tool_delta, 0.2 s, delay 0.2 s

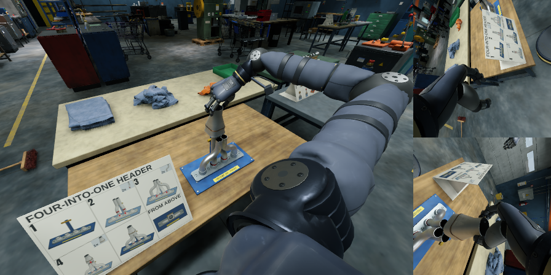R 42 332 535, -25 91 33, -82 -2 -57, 43, tips 15 20 124, 24 78 125, 5 77 125, -10 42 56, -22 41 51. L -597 296 -2, -23 97 2, -53 -11 -84, 44, tips 15 -17 124, 24 -76 126, 6 -76 125, -10 -40 66, -22 -39 60. Base. Head -50 42. Camera 1448, 0 67 74, 100 0 0

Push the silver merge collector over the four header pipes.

R513481501503500501485t504540485i498479495m500479493r500500501l500500500 L500500500500500500501t500500500i500500500m500499500r500500500l501500500 B500500500
